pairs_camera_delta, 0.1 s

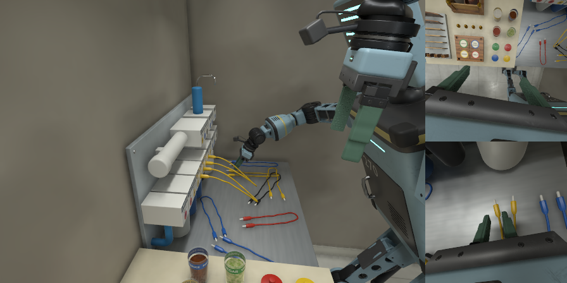R 130 136 1311, -48 79 37, 9 -38 92, 26. L 197 -9 354, -10 90 42, 32 -37 87, 110. Base. Camera 693, -3 -92 -38

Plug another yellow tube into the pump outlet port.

R: position x=-11 y=+26 z=+13 rotation rx=+0.2 ry=-2.4 rz=+0.7 | L: position x=+0 y=+0 z=+0 | base forward=+0 left=+0 turn_left=+0.0
